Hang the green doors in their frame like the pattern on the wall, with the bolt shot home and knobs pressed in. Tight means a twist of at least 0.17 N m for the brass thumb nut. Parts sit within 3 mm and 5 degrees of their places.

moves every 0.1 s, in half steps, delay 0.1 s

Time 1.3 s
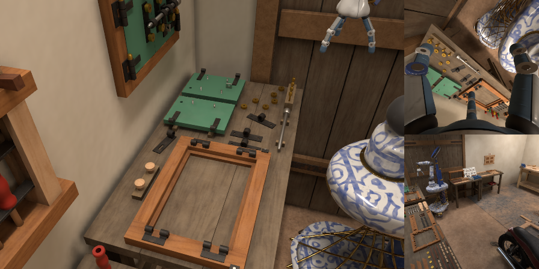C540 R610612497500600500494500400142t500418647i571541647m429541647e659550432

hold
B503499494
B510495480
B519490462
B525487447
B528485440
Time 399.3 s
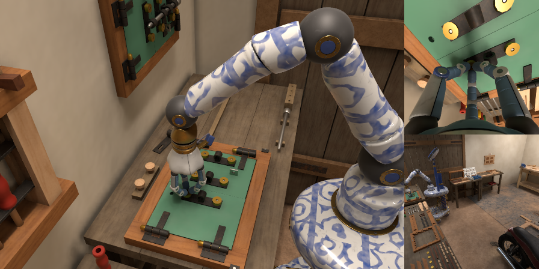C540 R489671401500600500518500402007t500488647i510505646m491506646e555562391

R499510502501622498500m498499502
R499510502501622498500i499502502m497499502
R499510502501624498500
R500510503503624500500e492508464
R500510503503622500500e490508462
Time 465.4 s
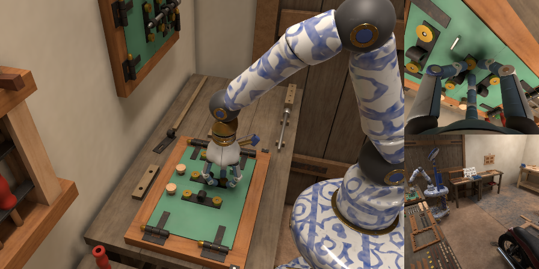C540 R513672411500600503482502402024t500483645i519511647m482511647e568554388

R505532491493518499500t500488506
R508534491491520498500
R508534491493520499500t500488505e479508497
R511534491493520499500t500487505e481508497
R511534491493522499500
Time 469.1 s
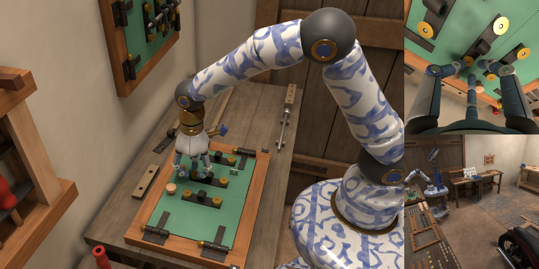C540 R493670416500600499487499401027t500479647i519511647m482511647e555561390

R500518500
R500518500
R500522497
R501526496t500497502
R500528494498500499500t500496503
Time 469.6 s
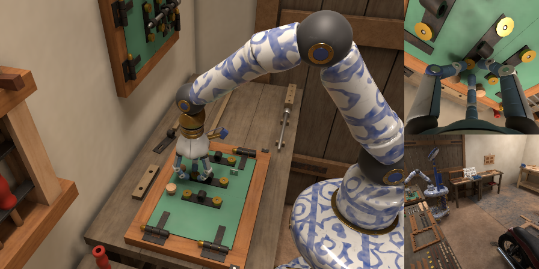C540 R493672417499600501487500401025t500482644i519511647m482511647e554562390

R500528494t500495504
R499530492t500494505
Rt500493506
Rt500492506
R499530492493502499500t500491506
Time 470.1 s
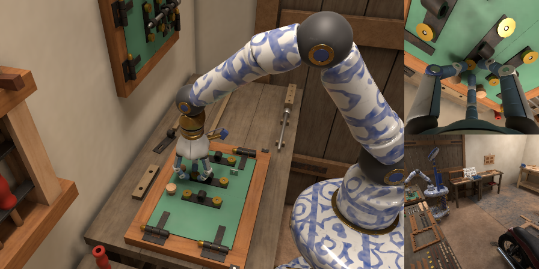C540 R493673417499600503487502401024t500483644i519511647m482511647e554562389

R501532493493506499500t500490506
R501532493493510499500t500490506
R502532491493514499500t500489507
R502532491493518499500t500488507
R505532491494518498500t500488506
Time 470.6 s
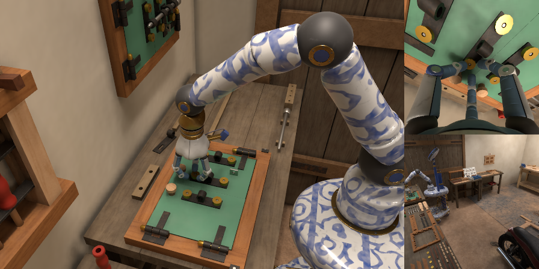C540 R493672417499600502480502402025t500482645i519511647m482511647e554562389

R508534491494518498500t500487506
R509534492493520499500
R509534492493522499500
R511534491493522499500t500487506
R512534492491520498500
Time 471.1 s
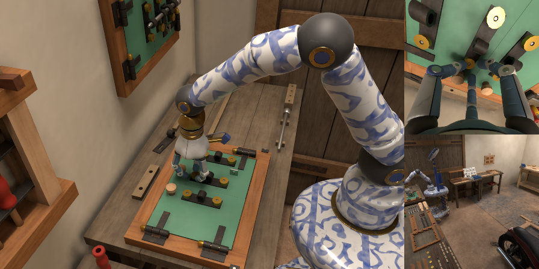C540 R493672417499600503464503407025t500481646i519511647m482511647e554562387

R512534492491516498500t500486505
hold
Rt500485505
R514534491
hold
hold
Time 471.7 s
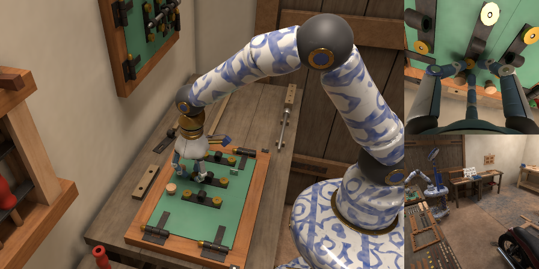C540 R493672417499600503455502411025t500481645i519511647m482511647e553562387

R514528491493494496500
R511524491493486496500
R507520492493484499500
R504516495494482500500
R503512497496480499500
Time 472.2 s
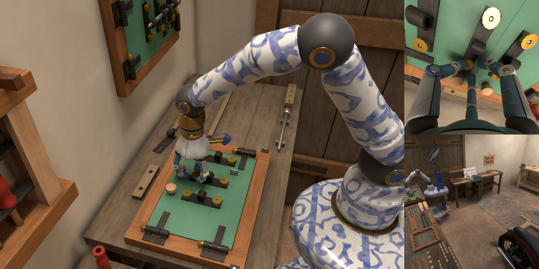C540 R494672416499600502465502406027t500479646i519511647m482511647e554562388

R500508500496482499500
R500500503496484499500t500490504
R500488506494486500500
R504470517496490502500t500503499
R511462533499494502500t500509497
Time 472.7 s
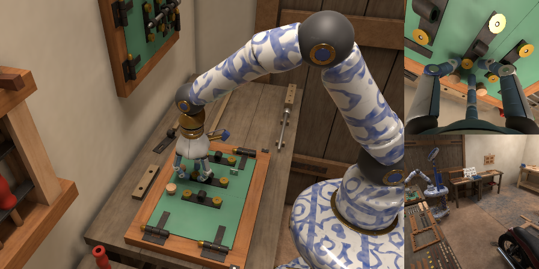C540 R494671416500600500478500402034t500468651i519511647m482511647e555562389

R517474560500494500500t500510496
R523492578500492500500
R523500578500492500500
R519502564500494500500
R511506542500496500500e492506512
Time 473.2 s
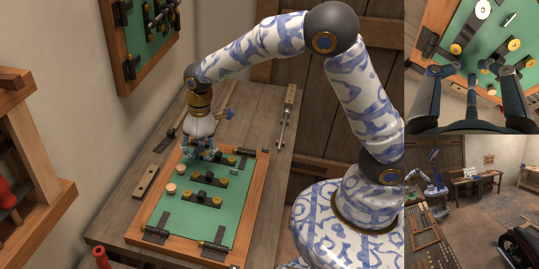C540 R499665433499600500485500401027t500479647i519511647m482511647e558560397

R507510522
R503508508501498498500
hold
hold
hold
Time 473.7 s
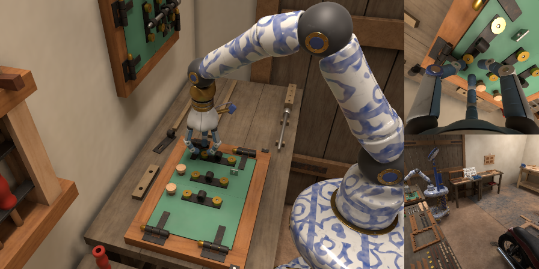C540 R500667438500600500487500401027t500479647i519511647m482511647e557561398

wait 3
R500508500
R500518500
R500522500
R500520500
R500518500
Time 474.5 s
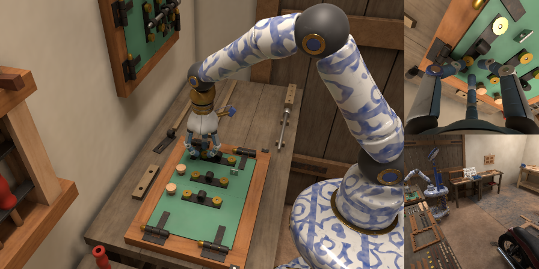C540 R500670438500600500487500401027t500479647i519511647m482511647e555562398

R500518500
R498516499
R500518497
R498522496
R500524494t500497502
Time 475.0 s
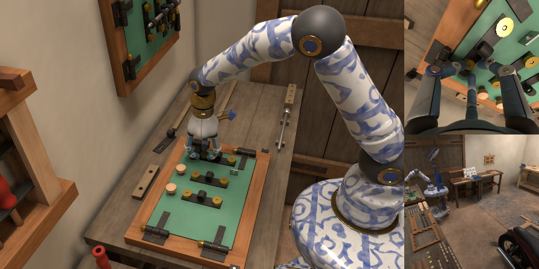C540 R500673438500600501487501401025t500481645i519511647m482511647e554563399

R500524494
R498526493t500495504
hold
Rt500494505
R499526492496502499500t500493506
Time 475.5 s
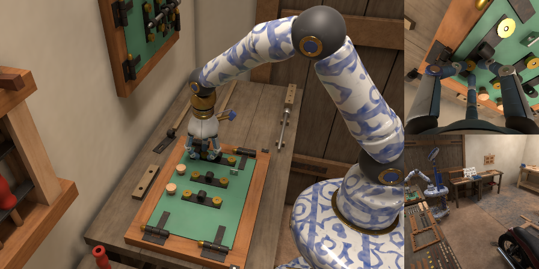C540 R501673439499600502487502401025t500482644i519511647m482511647e554563399

R499526492494506500500
R501526493493510499500t500492506
R501528493494514498500t500492505
R502528491494516498500t500491505
R505528491493518499500
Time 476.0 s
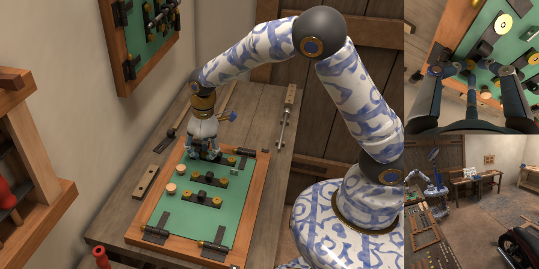C540 R500672439499600503479503402025t500482646i519511647m482511647e554563398

R507528492493520499500t500490505
R508530491494520498500
R509530492493520496500
R511530491493522496500t500490504
R512530492491520498500
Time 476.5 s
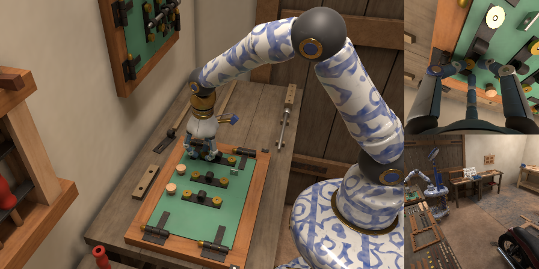C540 R500672439499600503463502407025t500481646i519511647m482511647e554563397

R514530491491516498500t500489504
R514530491493510496500
Rt500488505
hold
R514528491
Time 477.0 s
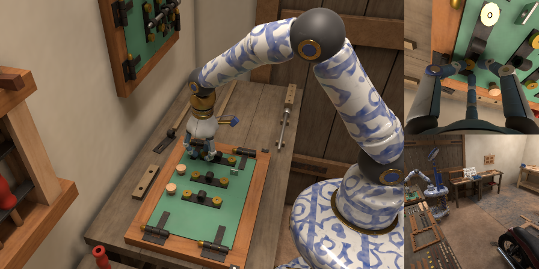C540 R500673439499600503455502411026t500480645i519511647m482511647e553563396

hold
R512522489493494499500
R511518491494486498500
R509514492493482496500
R507510495494480498500
R504504498496480499500
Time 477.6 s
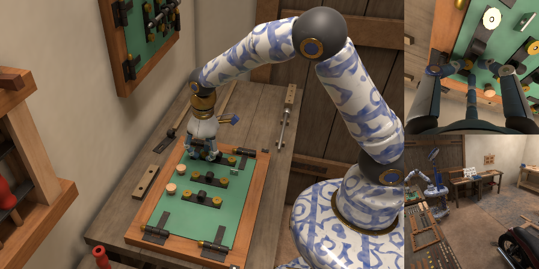C540 R501672437499600502468502405028t500477647i519511647m482511647e555563397

R503496500496482499500t500493503
R502478501496488499500
R510460498497494500500t500498501
R543466487499492502500t500506498
R575486478500488500500t500508497
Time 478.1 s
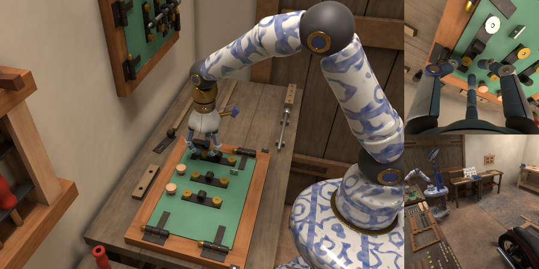C540 R503666437500600500477500403032t500471650i519511647m482511647e558561398

R580498474498488499500
R569502478498488499500t500503498
R547506485
R526508491501496498500
R511506496
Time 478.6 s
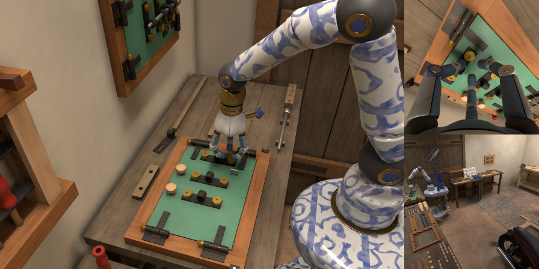C540 R520667431499600500487500401027t500479647i519511647m482511647e572553395

hold
hold
hold
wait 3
R500508500
R502518501e486506498
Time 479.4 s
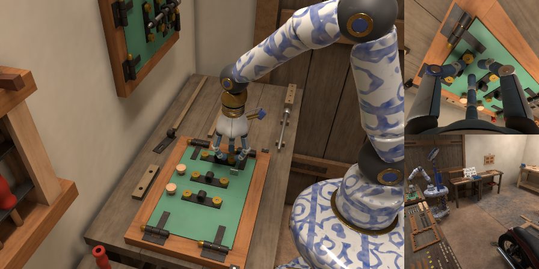C540 R520668431500600500487500401027t500479647i519511647m482511647e572553395

R500522500e483508498
R500520500e485506503
R500518500e486506504
R500516500499500502500
R501516498
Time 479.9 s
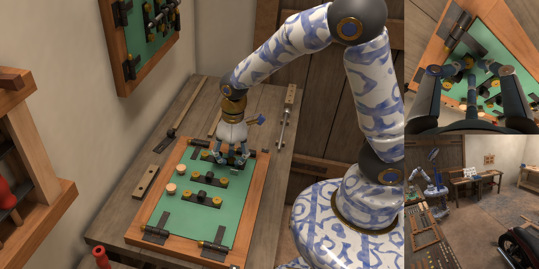C540 R520672431500600500487500401027t500479646i519511647m482511647e568554395

R501518498
R500520497
R501524496
R500524494t500496503
R501524493t500495504
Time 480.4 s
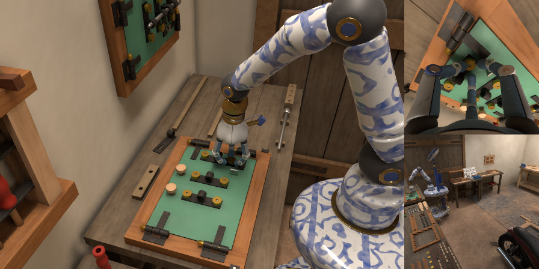C540 R520673432499600502487501401024t500482644i519511647m482511647e568555395

R499524492t500494505
hold
R501524493494502498500t500493506
R501526493494506498500t500492506
R502526491494510498500
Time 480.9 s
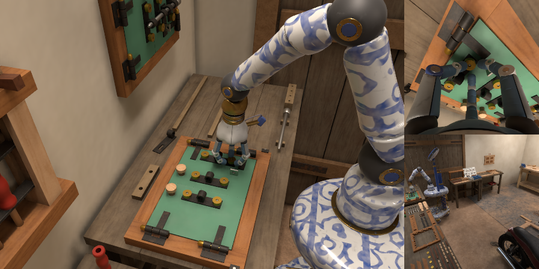C540 R520673432499600502485502401024t500482645i519511647m482511647e568555395

R502526491494514498500t500491506
R505528491493516499500t500490506
R505528491493518499500
R506528490494520498500t500489506
R508528491494520498500
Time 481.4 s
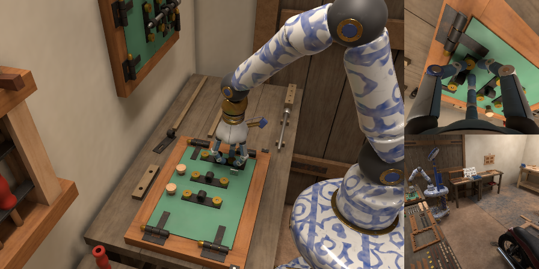C540 R520673432499600503472502404025t500481646i519511647m482511647e568555394

R509530492491520498500t500489505
R511530491491522498500t500489505
R512530489491520498500t500488505
R512530489491516498500
Rt500487505
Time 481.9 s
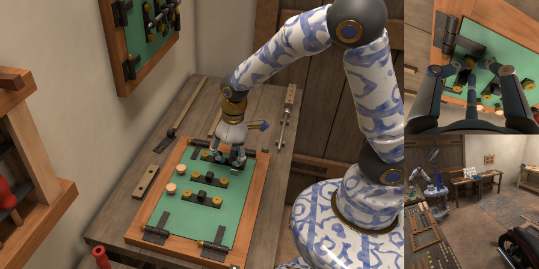C540 R520672432499600503456502410025t500481646i519511647m482511647e568555393

hold
hold
R512524489493494496500
R511520491493486496500
R509516492494482498500
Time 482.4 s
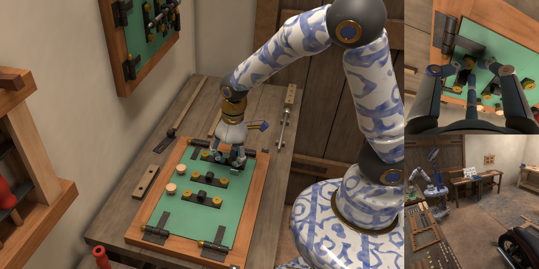C540 R520672432500600503459502409026t500480646i519511647m482511647e568555393

R507512495493482499500
R504508495494482500500t500490504
R503504500496482499500
R502494501496484499500t500492503
R499482502497488500500t500493502
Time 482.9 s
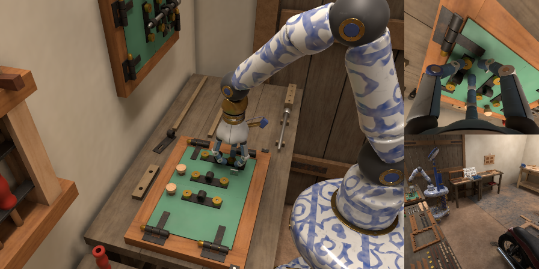C540 R521671431500600500476500403031t500473650i519511647m482511647e569554395

R500474500t500500499
R500476500t500507497
R500486500t500508497
hold
hold
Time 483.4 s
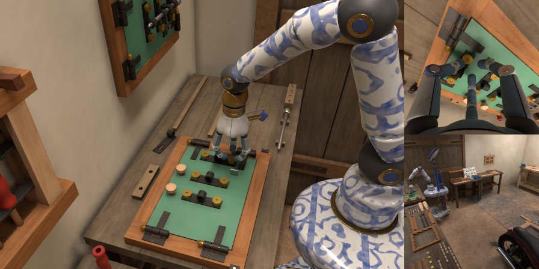C540 R521667431500600500478500402027t500478647i519511647m482511647e572553394

hold
hold
hold
R500502500
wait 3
R493478505500512500500t500497500i502501500m498501500
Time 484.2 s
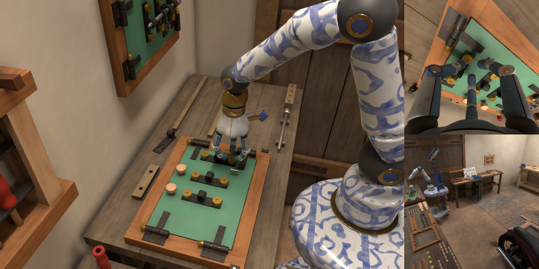C540 R521667431500600500478500402027t500479647i519511647m482511647e572553394

R484460512500528500500
R476468522500550503500m498501500
R467490529500568503500
R461500533499576504500e460516497
R461502533500578506500
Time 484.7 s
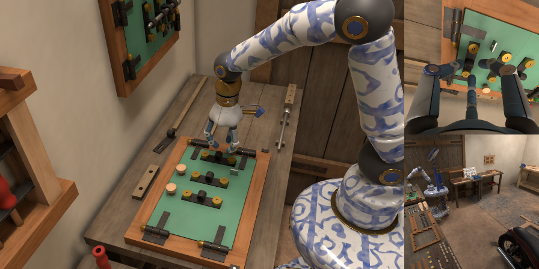C540 R514661437498600500435498424032t500476647i521512647m480512647e568555394

R461500533500580506500
R461500533499580504500
R461500533498578506500
R461500533498578506500
R463500534496580507500
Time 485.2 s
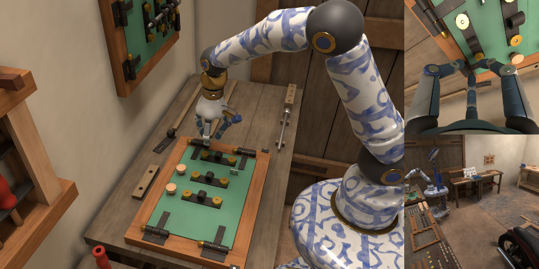C540 R504661445494600501402495479032t500476647i521512647m480512647e560559394

R463502534496578507500
R463500534496578507500e460530497
R461500533495578506500
R461500533495578506500
R463500534493578508500
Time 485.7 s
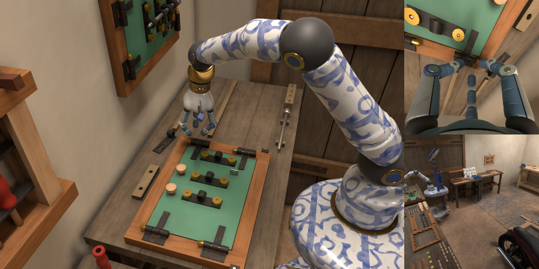C540 R494661454491600502414491550032t500476647i521512647m480512647e549567395

R462500531493578508500
R461500533493580508500
R461500533493580508500
R463500534492578509500
R463500534492578509500e468540512
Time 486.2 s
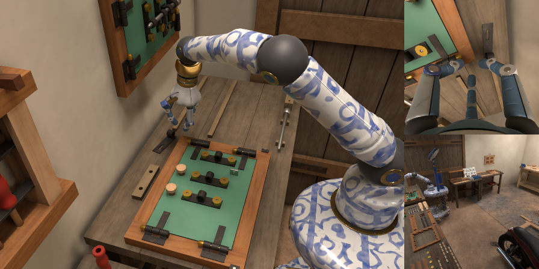C540 R484661463487599504470492595032t500476647i521512647m480512647e540576397

R463502534489578509500e468542515
R461504533489578509500
R464510532489574509500
R471530525492558506500
R480550517495540506500
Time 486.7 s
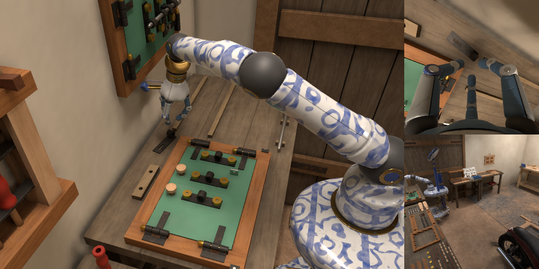C540 R474663471483598505538502592032t500476647i521512647m480512647e532587403

R491548508497522503500
R499534504
R500518500
hold
hold
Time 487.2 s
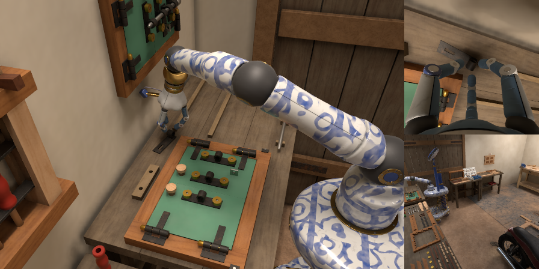C540 R472673473483598505550504586032t500476647i521512647m480512647e529593405

hold
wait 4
R501512498500500503500
R501524496
R501530493
R500530494
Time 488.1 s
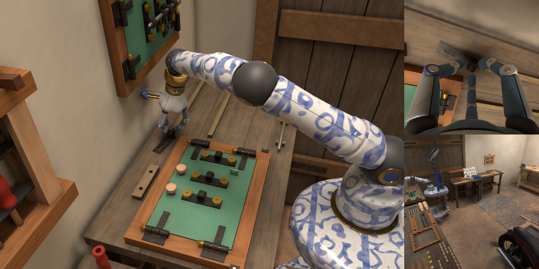C540 R472675472481598505550505586032t500476647i521512647m480512647e529593405

R501524496
R501518496
R500510497
hold
hold
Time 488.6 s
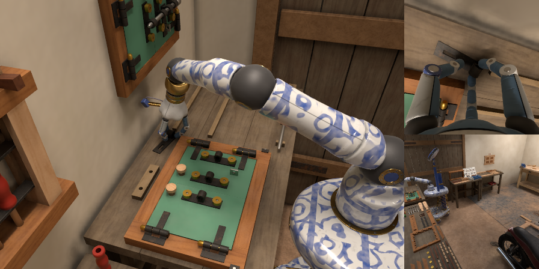C540 R472681471481598505550505586032t500476647i521512647m480512647e528595404

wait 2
Rt500504500i496498500m503498500
Rt500506500i494497500m505497500
Rt500506500
Rt500506499i494497499m505497499
Rt500506499i494497499m505497499
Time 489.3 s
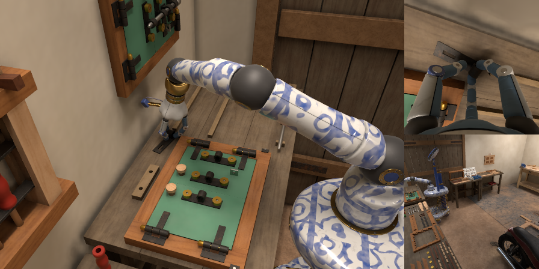C540 R472681471481598506550505586020t500482647i516509647m484509647e528595404

Rt500505500i499499499m501500500
Rt500504500
Rt500504500
Rt500505500
Rt500505500
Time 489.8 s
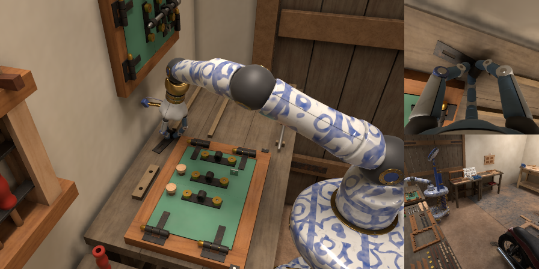C540 R472681471481598505550505586015t500489646i516508647m484509647e528595404

Rt500505500
Rt500502499i495498498m505497498
Rt500504497i490494495m510494495
Rt500508494i485491492m515491492
hold
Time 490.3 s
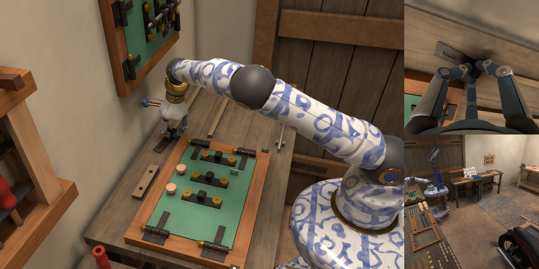C540 R472681471481598505550505586010t500492646i514508646m487508646e528595404

Rt500509495m512494493
hold
hold
R500470500i485494492
R500438500e511478494
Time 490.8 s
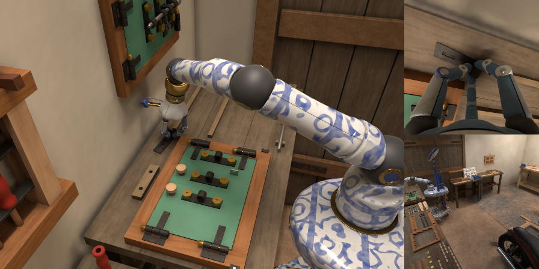C540 R472679471481598506550505586010t500492646i514507646m487508646e528594404

R503410497500498500500e516468490
R508400491500490500500e520460489
R524416473504468495500
R541442453505446491500
R503494500500500503500i486493492m513493493
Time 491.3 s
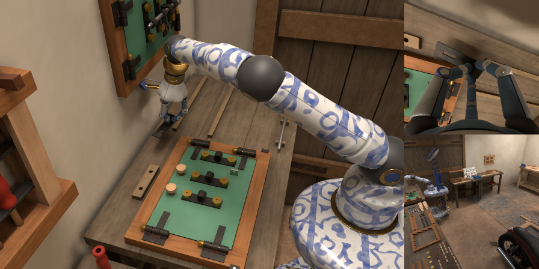C540 R473663470482598505547504588010t500493645i514507646m487508646e531589402

hold
hold
hold
hold
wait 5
R514506496
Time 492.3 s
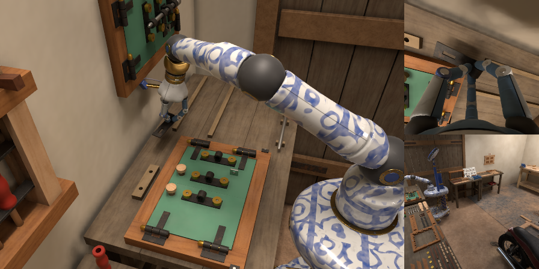C540 R473663470481598505547504588010t500493645i514507646m487508646e532588402

R528512490
R542508479
R555500471500498500500
R571494455501488498500
R578490443502474494500
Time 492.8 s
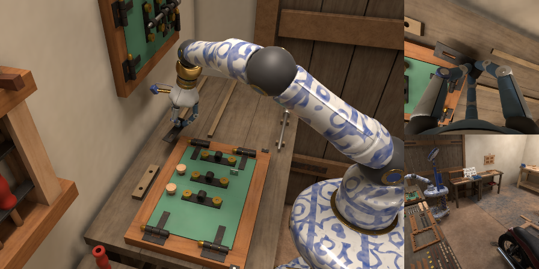C540 R483664465481598505545504589010t500493645i514507646m487508646e535581396

R567488439505452491500
R547490443506434490500e536462471
R534492445505424488500e530472481
R529492446505422488500
R527490447504420490500
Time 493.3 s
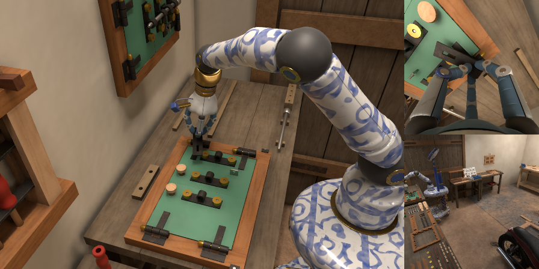C540 R497662449486599501495498600010t500493645i514507646m487508646e546568387

R529490448501420490500
R530492447499422492500
R530492447499422492500
R530490447498422493500
R529494451497426495500
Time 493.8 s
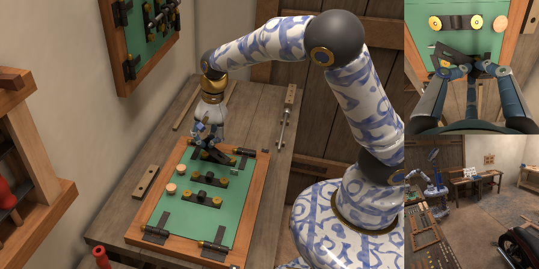C540 R505661435495600496429499571010t500493645i514507646m487507646e557560386

R525508459497436495500
R520524467497450497500
R510530482497472497500e487506497
R504526493498490499500
R498516499
